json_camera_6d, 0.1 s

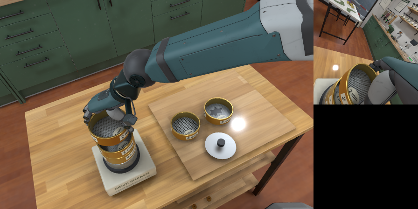R -126 56 637, 7 64 76, -96 -15 22, 96, tips 15 -11 123, 22 110 121, 4 107 126. Base. Camera 763, -7 -64 -77
{"arm": {"position": [-0.126, 0.056, 0.637], "rotation": [-0.254, 0.753, -0.608, -0.965, -0.150, 0.217], "gripper": 0.096, "thumb": [0.015, -0.011, 0.123], "index": [0.022, 0.110, 0.121], "middle": [0.004, 0.107, 0.126]}, "base": [0.000, 0.000, 0.000]}

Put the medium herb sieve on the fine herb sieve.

{"arm": {"position": [-0.126, 0.055, 0.637], "rotation": [-0.245, 0.758, -0.604, -0.966, -0.140, 0.216], "gripper": 0.089, "thumb": [0.014, 0.000, 0.125], "index": [0.020, 0.097, 0.125], "middle": [0.005, 0.095, 0.127]}, "base": [0.000, 0.000, 0.000]}
